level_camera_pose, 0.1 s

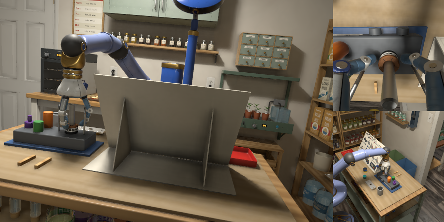R -301 216 767, 0 100 1, 81 1 -59, 51, tips 0 -34 146, 29 17 147, -29 17 147. Base. Camera 313, 2 18 98, 99 -11 0
R425554442500600501581501441051t500500500i500500500m500500500 B500500500

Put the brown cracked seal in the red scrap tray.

R425556442500600500581501441052
